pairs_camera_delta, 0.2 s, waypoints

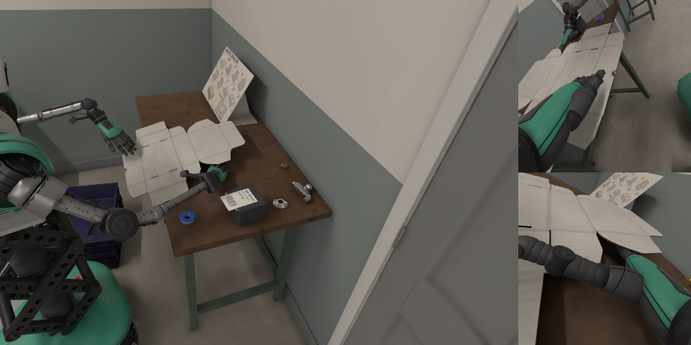R -206 49 1382, -21 52 82, 22 -80 56, 96, tips 122 1 31, 27 147 93, 4 153 102, -18 145 98, -39 123 85. L -642 -95 1466, 1 82 58, -86 -29 42, 27, tips 55 -104 75, 26 -140 101, 4 -153 102, -17 -146 97, -39 -121 88. Base. Camera 1771, 8 -78 -63

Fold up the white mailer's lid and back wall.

R: position x=+1 y=+0 z=+1 rotation rx=+0.0 ry=+0.0 rz=+0.1 thumb thumb_x=+0 thumb_y=+0 thumb_z=+1 index index_x=+0 index_y=+4 index_z=-5 middle middle_x=+0 middle_y=+0 middle_z=+0 ring ring_x=+0 ring_y=-1 ring_z=+0 little little_x=+0 little_y=+0 little_z=+0 | L: position x=+49 y=-15 z=+7 rotation rx=-0.5 ry=+0.5 rz=-0.7 grip=+1 thumb thumb_x=+0 thumb_y=+0 thumb_z=+0 index index_x=+0 index_y=-3 index_z=-4 middle middle_x=+0 middle_y=-1 middle_z=+0 ring ring_x=+0 ring_y=+1 ring_z=+1 little little_x=+0 little_y=-2 little_z=-3 | base forward=+0 left=+0 turn_left=+0.0
